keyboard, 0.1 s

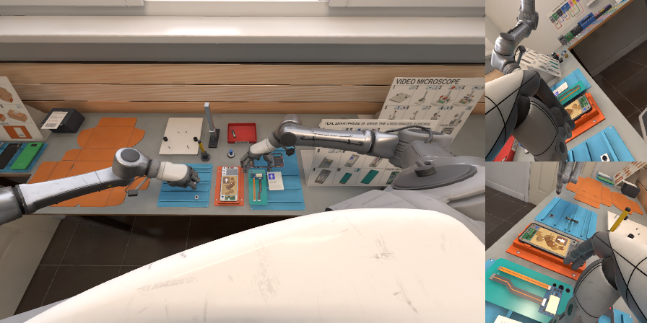R 64 680 352, 2 96 -28, -100 3 5, 86, tips 10 1 134, 25 103 136, 7 103 135, -11 44 71. L -188 641 256, 31 95 0, -95 31 0, 0, tips 23 -48 87, 19 -52 134, 6 -47 80, -11 -44 71. Base. Head -18 60. Camera 743, 0 87 50, 100 0 0

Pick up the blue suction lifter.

R> a12 r1 w12 i2 e3 x17 thumb 1 3 0 index 0 -4 0 middle 0 -3 0
